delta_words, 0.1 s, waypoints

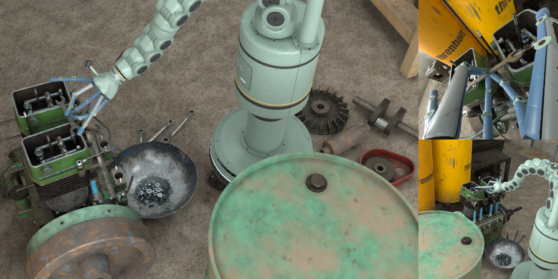R -422 1480 1257, -78 47 -42, 41 88 22, 1, tips 0 -6 191, 131 -43 172, 4 6 191, -4 6 191, -131 -43 172. Camera 2221, 2 79 62, 100 -3 0

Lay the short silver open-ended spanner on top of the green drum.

R right 2 up 4 tipaway 0 open 12t500521489i491503507m489485491r511485491l508503507
